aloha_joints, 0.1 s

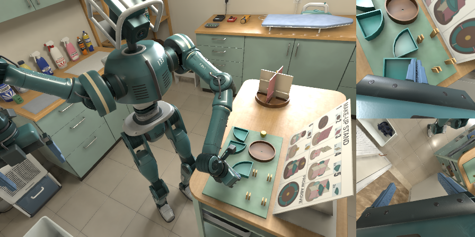R joints 13 134 -8 98 133 -92 1, 321 -467 1273, 0 0 -100, 0 100 0, 110. L joints 85 -7 -117 56 -103 93 143, 533 60 924, 15 57 -81, 97 -24 2, 3. Torso joints 473. Base. Camera 822 -325 1667, -65 39 -65, 61 78 -14
[1.487, -0.117, -2.041, 0.985, -1.793, 1.623, 2.497, 0.03, 0.228, 2.332, -0.137, 1.714, 2.324, -1.601, 0.010, 1.00, 0.473, 0.000, 0.000, 0.000]

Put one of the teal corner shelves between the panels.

[1.561, 0.026, -2.043, 1.194, -1.778, 1.636, 2.557, 0.00, 0.229, 2.331, -0.139, 1.718, 2.322, -1.598, 0.012, 1.00, 0.474, 0.000, 0.000, 0.000]
